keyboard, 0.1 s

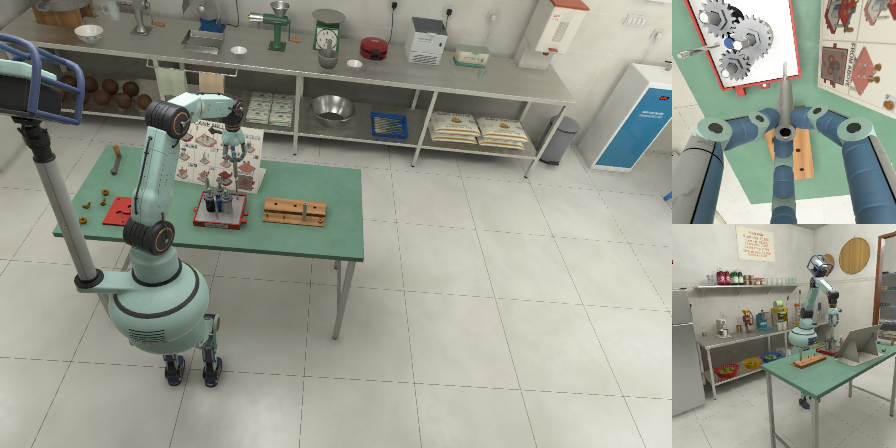R -296 1167 1426, -1 100 0, 66 1 75, 12, tips 0 -13 146, 13 8 146, -12 7 146. Base. Camera 1437, 8 73 68, 99 -11 0

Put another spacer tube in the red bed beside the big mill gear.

> f2 x12
